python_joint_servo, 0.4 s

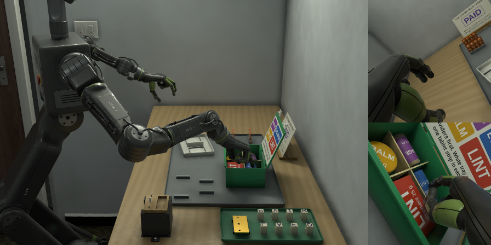R joints 27 54 -33 93 32 -60 27, 532 -404 59, 2 -20 -98, 100 -3 2, 0, tips 33 78 95, 28 110 121, 5 40 64, -10 38 59, -22 37 55. L joints 70 66 -93 129 9 -45 77, 480 176 176, 39 -14 -91, -86 30 -42, 58, tips 15 -10 124, 24 -83 125, 6 -83 125, -10 -40 66, -21 -39 60. Torso joints 447. Base. Camera -183 -1641 778, 36 86 -35, 92 -39 -2
right.servo_j([0.467, 0.941, -0.576, 1.629, 0.552, -1.049, 0.465])
right.gripper.move(0.000)
right.move_thumb(0.033, 0.078, 0.095)
right.move_index(0.028, 0.110, 0.121)
right.move_middle(0.005, 0.040, 0.064)
right.move_ring(-0.010, 0.038, 0.059)
right.move_little(-0.022, 0.037, 0.055)
left.servo_j([1.219, 1.152, -1.619, 2.243, 0.154, -0.790, 1.353])
left.gripper.move(0.058)
left.move_thumb(0.015, -0.010, 0.124)
left.move_index(0.024, -0.083, 0.125)
left.move_middle(0.006, -0.083, 0.125)
left.move_ring(-0.010, -0.040, 0.066)
left.move_little(-0.021, -0.039, 0.060)
torso.move(0.447)
base.move(0.000, 0.000, 0.000)

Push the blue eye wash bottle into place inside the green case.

right.servo_j([0.465, 0.936, -0.578, 1.619, 0.549, -1.041, 0.463])
right.move_index(0.029, 0.110, 0.122)
right.move_little(-0.021, 0.037, 0.055)
left.servo_j([1.220, 1.151, -1.619, 2.242, 0.157, -0.791, 1.351])
left.move_index(0.024, -0.084, 0.125)
left.move_middle(0.006, -0.084, 0.125)
left.move_little(-0.021, -0.039, 0.059)
